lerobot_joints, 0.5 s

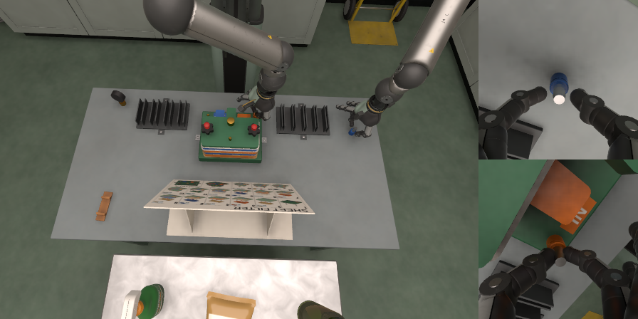R joints 89 -15 -121 88 -64 8 -27, 353 95 81, -12 -10 -99, -77 -62 16, 4, tips 0 -11 144, 23 78 145, 0 11 147, -23 78 145. L joints 84 76 -123 102 -52 -9 -45, 381 472 41, 0 0 -100, 93 37 0, 24, tips 0 22 145, 23 -103 129, 0 -20 146, -23 -102 130. Torso joints 861. Base. Camera 869 26 906, -37 1 -93, -3 100 3
{"right_j1.pos": 88.6, "right_j2.pos": -14.8, "right_j3.pos": -120.8, "right_j4.pos": 87.5, "right_j5.pos": -63.8, "right_j6.pos": 7.7, "right_j7.pos": -26.6, "right_grip.pos": 3, "right_thumb_x.pos": 0.0, "right_thumb_y.pos": -10.8, "right_thumb_z.pos": 143.5, "right_index_x.pos": 23.0, "right_index_y.pos": 77.7, "right_index_z.pos": 145.3, "right_middle_x.pos": 0.0, "right_middle_y.pos": 11.2, "right_middle_z.pos": 146.8, "right_ring_x.pos": -23.0, "right_ring_y.pos": 78.1, "right_ring_z.pos": 144.6, "left_j1.pos": 83.7, "left_j2.pos": 75.8, "left_j3.pos": -122.5, "left_j4.pos": 102.2, "left_j5.pos": -52.3, "left_j6.pos": -9.3, "left_j7.pos": -44.7, "left_grip.pos": 19, "left_thumb_x.pos": 0.0, "left_thumb_y.pos": 21.8, "left_thumb_z.pos": 144.5, "left_index_x.pos": 23.0, "left_index_y.pos": -102.6, "left_index_z.pos": 129.0, "left_middle_x.pos": 0.0, "left_middle_y.pos": -19.6, "left_middle_z.pos": 146.5, "left_ring_x.pos": -23.0, "left_ring_y.pos": -102.1, "left_ring_z.pos": 129.6, "t1.pos": 861.5, "forward.pos": 0.0, "left.pos": 0.0, "turn_left.pos": 0.0}

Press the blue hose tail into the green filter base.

{"right_j1.pos": 84.4, "right_j2.pos": -14.6, "right_j3.pos": -120.6, "right_j4.pos": 84.1, "right_j5.pos": -65.1, "right_j6.pos": 5.0, "right_j7.pos": -29.6, "right_grip.pos": 0, "right_thumb_x.pos": 0.0, "right_thumb_y.pos": 14.8, "right_thumb_z.pos": 129.0, "right_index_x.pos": 23.0, "right_index_y.pos": 77.4, "right_index_z.pos": 145.4, "right_middle_x.pos": 0.0, "right_middle_y.pos": -32.7, "right_middle_z.pos": 113.3, "right_ring_x.pos": -23.0, "right_ring_y.pos": 77.7, "right_ring_z.pos": 144.8, "left_j1.pos": 83.3, "left_j2.pos": 75.4, "left_j3.pos": -122.6, "left_j4.pos": 101.6, "left_j5.pos": -51.8, "left_j6.pos": -9.2, "left_j7.pos": -44.7, "left_grip.pos": 19, "left_thumb_x.pos": 0.0, "left_thumb_y.pos": 21.8, "left_thumb_z.pos": 144.4, "left_index_x.pos": 23.0, "left_index_y.pos": -102.5, "left_index_z.pos": 129.1, "left_middle_x.pos": 0.0, "left_middle_y.pos": -20.0, "left_middle_z.pos": 146.6, "left_ring_x.pos": -23.0, "left_ring_y.pos": -103.0, "left_ring_z.pos": 129.0, "t1.pos": 863.8, "forward.pos": 0.1, "left.pos": 0.1, "turn_left.pos": 0.0}
